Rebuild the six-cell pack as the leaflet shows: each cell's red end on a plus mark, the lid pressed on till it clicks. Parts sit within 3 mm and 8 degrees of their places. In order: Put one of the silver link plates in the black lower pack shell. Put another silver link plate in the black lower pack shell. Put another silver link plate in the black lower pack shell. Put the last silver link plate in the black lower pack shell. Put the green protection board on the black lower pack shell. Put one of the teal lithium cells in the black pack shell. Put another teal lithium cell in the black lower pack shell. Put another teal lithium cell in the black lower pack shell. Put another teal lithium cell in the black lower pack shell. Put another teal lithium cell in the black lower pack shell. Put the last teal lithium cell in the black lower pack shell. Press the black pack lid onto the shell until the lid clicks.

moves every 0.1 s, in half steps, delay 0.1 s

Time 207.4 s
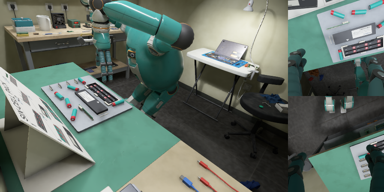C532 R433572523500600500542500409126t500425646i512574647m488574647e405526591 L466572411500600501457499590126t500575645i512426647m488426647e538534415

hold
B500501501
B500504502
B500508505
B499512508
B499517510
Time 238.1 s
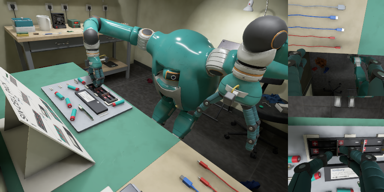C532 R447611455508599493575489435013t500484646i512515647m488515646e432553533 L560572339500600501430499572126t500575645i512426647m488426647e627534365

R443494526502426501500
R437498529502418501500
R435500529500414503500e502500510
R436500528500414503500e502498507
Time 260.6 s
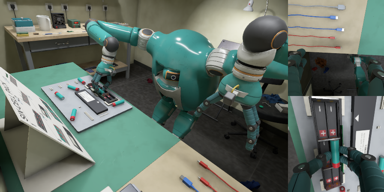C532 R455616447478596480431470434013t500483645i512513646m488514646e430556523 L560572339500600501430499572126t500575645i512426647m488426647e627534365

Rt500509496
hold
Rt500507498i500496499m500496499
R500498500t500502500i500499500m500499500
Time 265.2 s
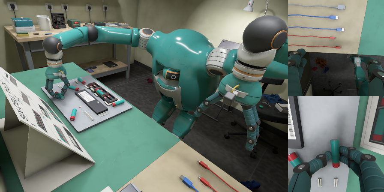C532 R408618431497600497434496425013t500483645i512514647m488514647e431561505 L560572339500600501430499572126t500575645i512426647m488426647e627534365

R502480501t500509497
R511466509499502502500i500492497
R525460520496502505500
R543468535494502508500
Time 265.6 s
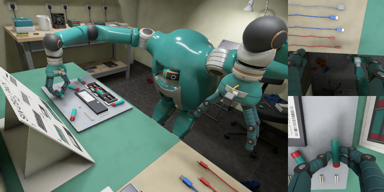C532 R409614432496600497434495425013t500484645i512514647m488514647e431559506 L560572339500600501430499572126t500575645i512426647m488426647e627534365

R560484549491504508500
R573494560489506507500e503478585
R580498563488506508500
R583500566488506511500
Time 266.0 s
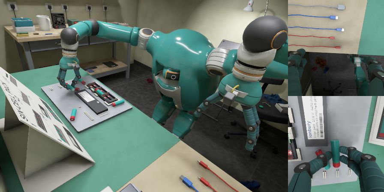C532 R421610442490599490433486428013t500484645i512514647m488514647e430555522 L560572339500600501431499572126t500575645i512426647m488426647e627534365

R582500564488506511500
R570500557491506508500
R554502544493504505500
R535506526496502502500
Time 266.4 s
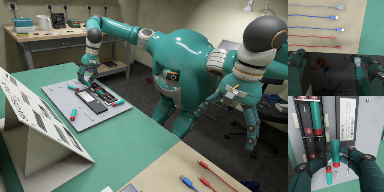C532 R437610455481597482431474432013t500484645i512514647m488514647e434551538 L560572339500600501430499572126t500575645i512426647m488426647e627534365

R521510515499500502500
R509510508500500500500
R502508501
hold
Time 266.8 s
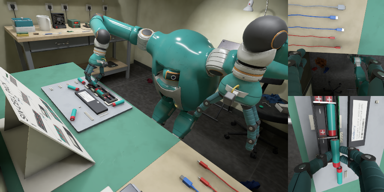C532 R443611459479596481431471434013t500484645i512514647m488514647e435550542 L560572339500600501430499572126t500575645i512426647m488426647e627534365

R500502500
hold
R500500500
hold
R500502500500502500500
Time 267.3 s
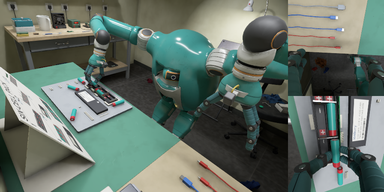C532 R443612459479596481431472434013t500484645i512514647m488514647e435551542 L560572339500600501430499572126t500575645i512426647m488426647e627534365

R502506501500504503500
R502508501
R502508501
R500508500
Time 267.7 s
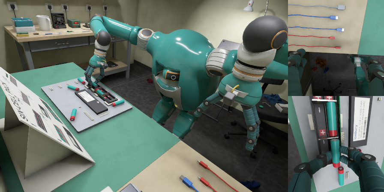C532 R443613459478596481430471435013t500484645i512514647m488514647e434551541 L560572339500600501430499572126t500575645i512426647m488426647e627534365

R501508498
R501508498
R500508500
R500508500
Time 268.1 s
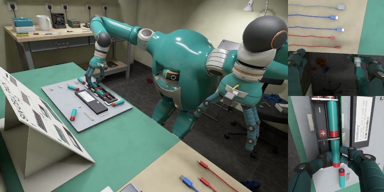C532 R443615459478596481430471435013t500484645i512514647m488514647e434552541 L560572339500600501430499572126t500575645i512426647m488426647e627534365

R500506500
R500506500
R499506502
R500500500
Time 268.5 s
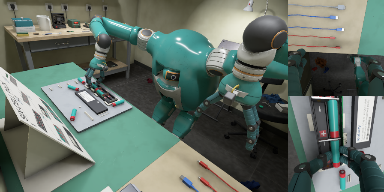C532 R443616459477596481430471435013t500484646i512513646m488514647e434552541 L560572339500600501430499572126t500575645i512426647m488426647e627534365

Ri500494498m500493497
R498498499
hold
hold
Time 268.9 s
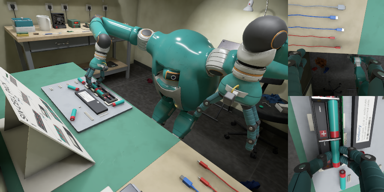C532 R443616459478596481430471435013t500484646i512514646m488514646e434552541 L560572339500600501430499572126t500575645i512426647m488426647e627534365

hold
Rt500507497i500495498m500495498
R500498500t500503499i500498499m500498499
Rt500499500i500501500m500501500
R500498500t500498500i500502500m500502500
R500490500t500497500i500503500m500503500
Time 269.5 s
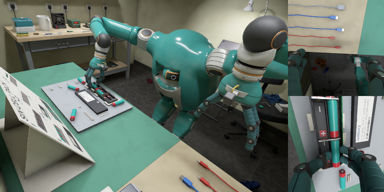C532 R443616459478596481430471435015t500482646i512515647m488515646e434552541 L560572339500600501430499572126t500575645i512426647m488426647e627534365

R500482500t500497500i500504500m500503500
Rm500503500
R500496500
hold
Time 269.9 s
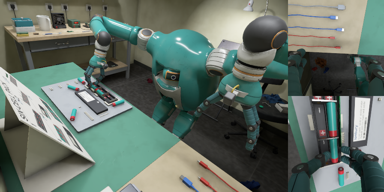C532 R443613459478596481430471435022t500480646i512519647m488518646e434551541 L560572339500600501430499572126t500575645i512426647m488426647e627534365

hold
R483490496503492497500t500498500i500502500m500503500
R460482488506482492500
R432482478514470486500i500502500m500502500
R415488472518460484500
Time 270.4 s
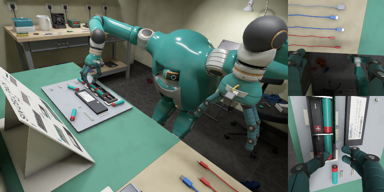C532 R437611458483597483435476428025t500478646i512520647m488521646e435551541 L560572339500600501431499572126t500575645i512426647m488426647e627534365

R412494472520458485500
R424498476519462490500
R447508483514474493500
R472516490507486498500
